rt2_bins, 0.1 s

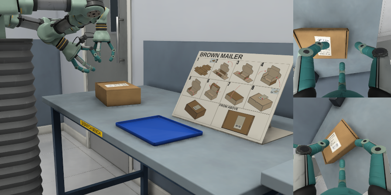R 467 -19 993, 78 -9 -62, -62 -19 -76, 74, tips 0 -45 147, 39 23 147, -38 22 147. L 578 151 1009, 0 0 -100, -40 92 0, 74, tips 0 45 147, 39 -23 147, -39 -23 146. Base. Camera 38 -1388 1125, 46 87 -20, 89 -46 0

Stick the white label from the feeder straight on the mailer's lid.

0 127 128 129 128 128 128 122 128 128 128 128 128 128 128 128 128 130 128 128 128 128 128 122 128 128 128 128 128 128 128 128 128 128 128 128
